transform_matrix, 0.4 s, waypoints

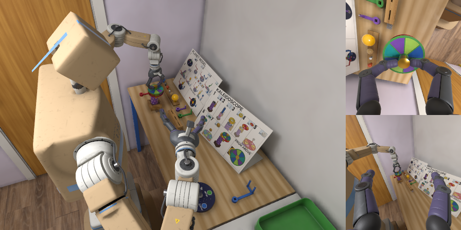R 325 -124 532, 33 94 -7, 92 -34 -21, 126, tips 0 -74 146, 0 74 147. L 399 477 196, 0 0 -100, -94 -35 0, 21, tips 0 20 129, 0 -17 130. Base. Camera 85 -648 1098, 26 67 -70, 94 -34 2
right matrix: 0.217 0.920 0.328 0.325 -0.003 -0.335 0.942 -0.124 0.976 -0.205 -0.070 0.532; gripper: 0.126; thumb: 0.000 -0.074 0.146; index: 0.000 0.074 0.147
left matrix: 0.348 -0.937 -0.004 0.399 -0.937 -0.348 -0.001 0.477 -0.001 0.005 -1.000 0.196; gripper: 0.021; thumb: 0.000 0.020 0.129; index: 0.000 -0.017 0.130
base: 0.000 0.000 0.000

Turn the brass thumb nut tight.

right matrix: 0.216 0.920 0.328 0.325 -0.003 -0.335 0.942 -0.124 0.976 -0.204 -0.070 0.532
left matrix: 0.136 -0.991 -0.006 0.399 -0.991 -0.136 -0.001 0.477 0.000 0.006 -1.000 0.196; gripper: 0.005; thumb: 0.000 0.005 0.122; index: 0.000 0.005 0.117
